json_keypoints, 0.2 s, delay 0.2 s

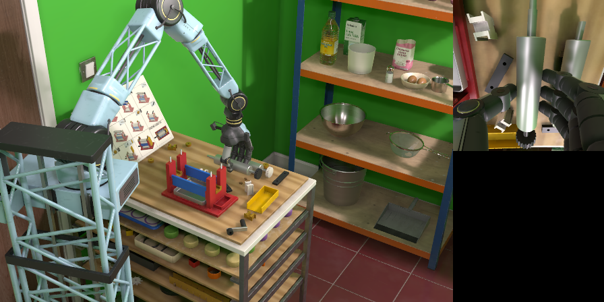R 644 -305 83, 2 -1 -100, 95 -32 2, 34, tips 0 -30 176, 30 28 178, 0 28 178, -30 28 178. Base. Camera -1330 -820 1347, 83 23 -51, 27 -96 0
{"arm": {"points": [641.6, -303.8, 202.7, 618.8, -295.8, 82.1, 670.2, -313.3, 83.4], "thumb": [0.0, -29.6, 175.8], "index": [30.3, 27.8, 178.3], "middle": [0.0, 28.0, 178.3], "ring": [-30.3, 28.2, 178.0]}, "base": [0.0, 0.0, 0.000]}

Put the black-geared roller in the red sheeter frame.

{"arm": {"points": [636.9, -297.2, 315.9, 620.8, -293.3, 195.4, 657.8, -306.0, 196.5], "thumb": [0.0, -8.5, 168.8], "index": [30.3, 15.5, 174.9], "middle": [0.0, 15.7, 174.9], "ring": [-30.3, 17.4, 174.9]}, "base": [0.1, 0.0, 0.000]}
